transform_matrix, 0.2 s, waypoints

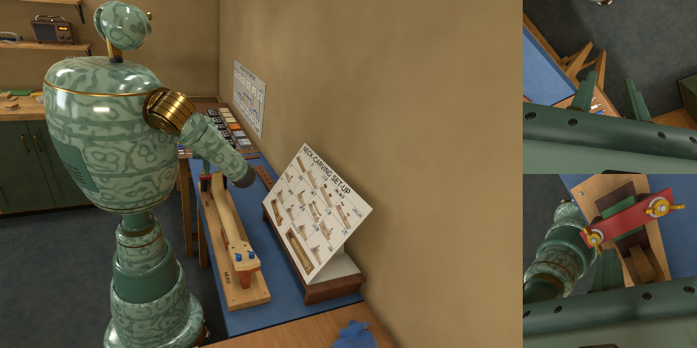R 297 -95 1006, 1 0 -100, 66 -75 1, 0. L 298 307 1077, 0 0 -100, -21 98 0, 37. Base. Camera -469 -875 1656, 72 47 -51, 58 -81 8
right matrix: 0.748 0.663 0.009 0.297 0.663 -0.748 -0.004 -0.095 0.005 0.009 -1.000 1.006; gripper: 0.000
left matrix: -0.977 -0.213 -0.004 0.298 -0.213 0.977 0.003 0.307 0.003 0.004 -1.000 1.077; gripper: 0.037
base: 0.000 0.000 0.000

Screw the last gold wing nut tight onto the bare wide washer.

right matrix: 0.748 0.663 0.007 0.298 0.663 -0.748 -0.003 -0.088 0.003 0.007 -1.000 1.016; gripper: 0.034
left matrix: -0.979 -0.204 0.003 0.298 -0.204 0.979 0.002 0.307 -0.004 0.001 -1.000 1.077
